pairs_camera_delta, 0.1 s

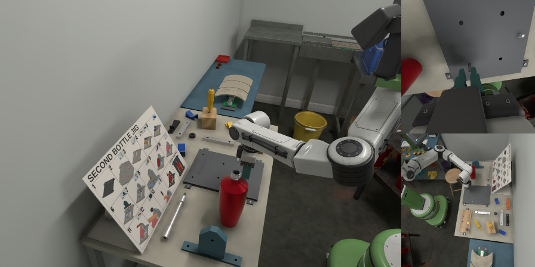R 171 152 1075, -5 82 57, 30 -53 79, 14. Base. Camera 797, 4 -82 -57

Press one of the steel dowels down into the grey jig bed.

position x=-1 y=-1 z=-2 rotation rx=+0.0 ry=+0.3 rz=-0.4 | base forward=+0 left=+0 turn_left=+0.0
